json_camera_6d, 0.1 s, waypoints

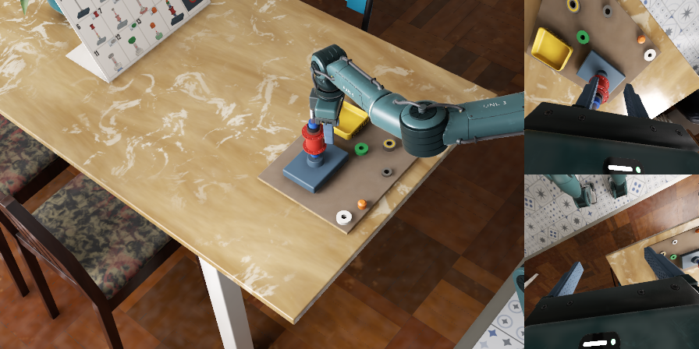R 618 -301 1723, 9 62 78, -79 52 -32, 110. L 159 -102 1848, 9 63 77, -26 76 -59, 46. Camera 1573, -9 -62 -78
{"right": {"position": [0.618, -0.301, 1.723], "rotation": [0.604, 0.585, -0.541, -0.792, 0.520, -0.321], "gripper": 0.110}, "left": {"position": [0.159, -0.102, 1.848], "rotation": [0.962, 0.145, -0.233, -0.258, 0.764, -0.592], "gripper": 0.046}}

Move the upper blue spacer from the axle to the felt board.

{"right": {"position": [0.617, -0.301, 1.724], "rotation": [0.604, 0.585, -0.541, -0.791, 0.520, -0.322], "gripper": 0.110}, "left": {"position": [0.125, -0.124, 1.873], "rotation": [0.963, 0.135, -0.233, -0.252, 0.758, -0.602], "gripper": 0.046}}
